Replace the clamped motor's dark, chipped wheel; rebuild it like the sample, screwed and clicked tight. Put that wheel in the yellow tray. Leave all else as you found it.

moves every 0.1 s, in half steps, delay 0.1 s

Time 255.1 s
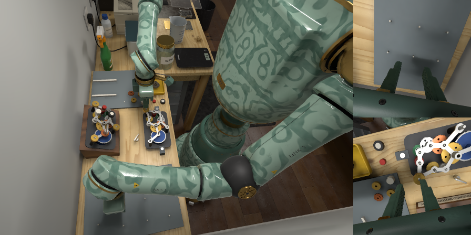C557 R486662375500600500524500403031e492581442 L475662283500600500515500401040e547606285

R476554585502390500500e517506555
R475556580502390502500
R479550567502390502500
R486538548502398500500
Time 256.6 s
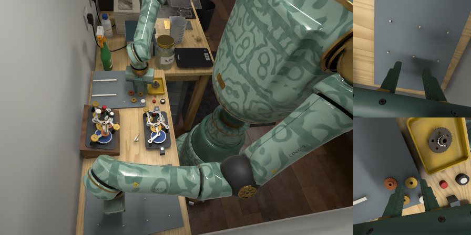C557 R479676398500600500600500494031e497583457 L475662283500600500515500401040e547606285

R500508502
R498516502502500500500
R500520500
R500518500
R502514500
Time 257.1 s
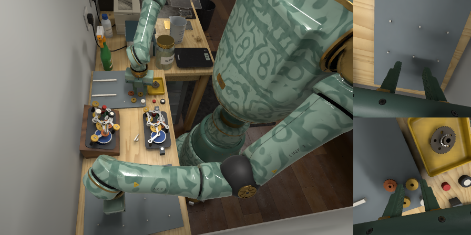C557 R478678398500600500600500494031e498584456 L475662283500600500515500401040e547606285

R500508500
hold
R500500500
R500500500500500500482
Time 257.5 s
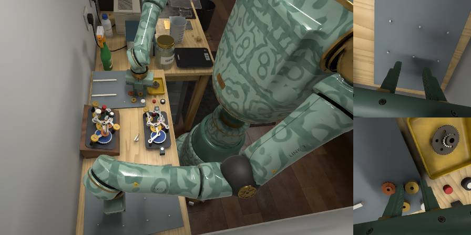C557 R478681398500600501600500494031e498586455 L475662283500600500515500401040e547606285

hold
hold
hold
R502498500
R502492500
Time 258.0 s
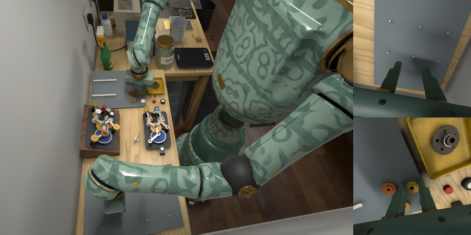C557 R478681398500600501600500494024e498586455 L475662283500600500515500401040e547606285

R500486500
R500488500
hold
hold
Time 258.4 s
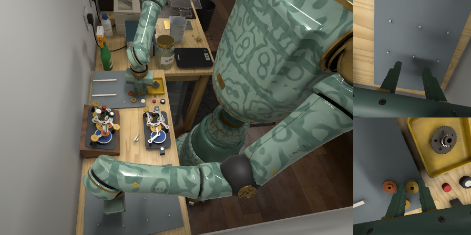C557 R478679398500600500600500494024e498585456 L475662283500600500515500401040e547606285

R503476495500454502500
R509456488500408502500
R520446472500386500500
R532448454502386500500
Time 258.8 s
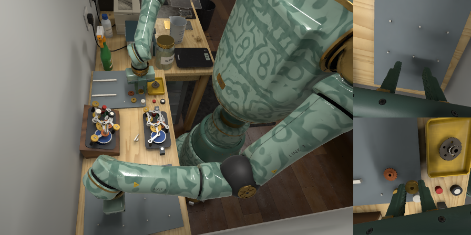C557 R480673397499600500593501535024e497582457 L475662283500600500515500401040e547606285

R540454439502386500500e477476462
R544464436502386500500e478482452
R545474432500386500500
R548480430500386500500
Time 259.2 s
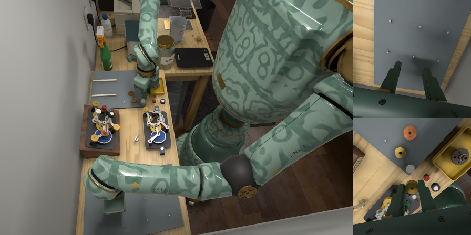C557 R486665386500600500546500589024e492577450 L475662283500600500515500401040e547606285

R546484428500386500500
R548488428500386502500
R550494429500386502500
R548496430500386502500
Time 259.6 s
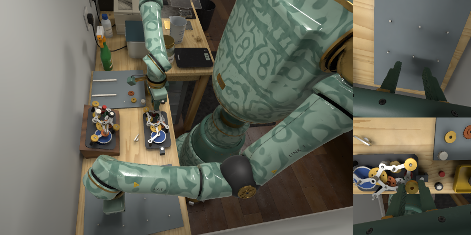C557 R496662371500600500466500594024e490578437 L475662283500600500515500401040e547606285

R548500430500386500500
R548502430500386500500
R539508443500386502500
R527510459500394502500
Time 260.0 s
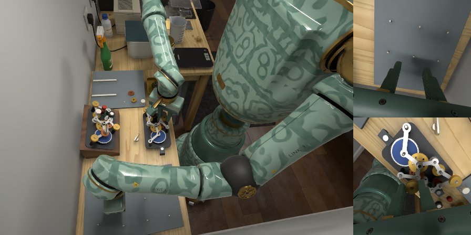C557 R507662355500600500404500529024e491579421 L475662283500600500515500401040e547606285

R515508479500432500500
R506502493500472500500
hold
hold
